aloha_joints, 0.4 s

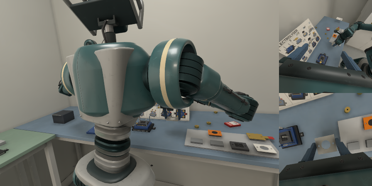R joints 57 27 -72 123 -133 100 69, 388 -48 114, 33 9 -94, 25 -97 0, 63. L joints 35 69 18 133 -65 85 -5, 331 230 428, 48 -67 -56, -85 -51 -12, 110. Torso joints 487. Base. Camera -317 -357 419, 79 58 -20, 58 -81 -8
[0.608, 1.204, 0.319, 2.318, -1.140, 1.485, -0.079, 1.00, 0.992, 0.476, -1.253, 2.155, -2.326, 1.750, 1.199, 0.57, 0.487, 0.000, 0.000, 0.000]

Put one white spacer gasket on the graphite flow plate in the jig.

[0.605, 1.201, 0.322, 2.319, -1.141, 1.486, -0.080, 1.00, 1.149, 0.153, -1.392, 1.907, -2.282, 1.735, 1.341, 0.53, 0.487, 0.000, 0.000, 0.000]
